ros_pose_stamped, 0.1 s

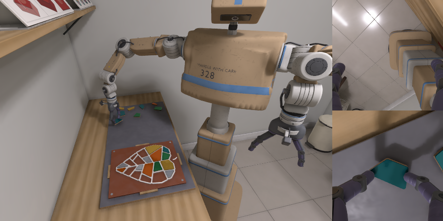R 195 -624 56, 0 0 -100, -96 -29 0, 44, tips 0 -28 146, 0 33 147. L 324 260 285, 0 0 -100, 0 -100 0, 126, tips 0 75 146, 0 -74 147. Base. Camera 868 157 753, -72 -42 -55, -49 87 -3
right_pose: {position: {x: 0.1948, y: -0.6237, z: 0.0559}, orientation: {x: 0.804, y: -0.595, z: 0.000, w: 0.002}}
right_gripper: {position: 0.0444}
right_thumb: {thumb_x: 0.0000, thumb_y: -0.0284, thumb_z: 0.1461}
right_index: {index_x: 0.0000, index_y: 0.0326, index_z: 0.1469}
left_pose: {position: {x: 0.3238, y: 0.2604, z: 0.2846}, orientation: {x: -1.000, y: -0.001, z: 0.001, w: 0.000}}
left_gripper: {position: 0.1261}
left_thumb: {thumb_x: 0.0000, thumb_y: 0.0746, thumb_z: 0.1460}
left_index: {index_x: 0.0000, index_y: -0.0740, index_z: 0.1466}
base: {forward: 0.0000, left: 0.0000, turn_left: 0.000}

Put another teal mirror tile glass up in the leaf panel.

right_pose: {position: {x: 0.2231, y: -0.5754, z: 0.0566}, orientation: {x: 0.858, y: -0.514, z: -0.003, w: 0.001}}
right_gripper: {position: 0.0294}
right_thumb: {thumb_x: 0.0000, thumb_y: -0.0162, thumb_z: 0.1426}
right_index: {index_x: 0.0000, index_y: 0.0144, index_z: 0.1421}
left_pose: {position: {x: 0.3241, y: 0.2602, z: 0.2845}, orientation: {x: -1.000, y: -0.001, z: 0.001, w: 0.000}}
